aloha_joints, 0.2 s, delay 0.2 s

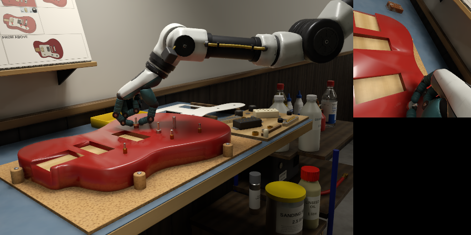R joints 44 4 53 -3 -60 10, 668 -287 52, -1 0 -100, 98 -19 -1, 4, tips 17 33 106, 18 59 108, 7 45 63, -11 43 55, -22 42 51. Torso joints 442. Base. Camera 736 479 258, -21 -95 -24, -97 22 -4
[0.768, 0.069, 0.920, -0.053, -1.053, 0.167, 0.04, 0.017, 0.033, 0.106, 0.018, 0.059, 0.108, 0.007, 0.045, 0.063, -0.011, 0.043, 0.055, -0.022, 0.042, 0.051, 0.442, 0.000, 0.000, 0.000]

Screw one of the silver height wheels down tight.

[0.767, 0.069, 0.920, -0.056, -1.052, 0.171, 0.16, 0.016, 0.025, 0.107, 0.017, 0.067, 0.107, 0.007, 0.044, 0.069, -0.011, 0.042, 0.057, -0.022, 0.042, 0.054, 0.442, 0.000, 0.000, 0.000]
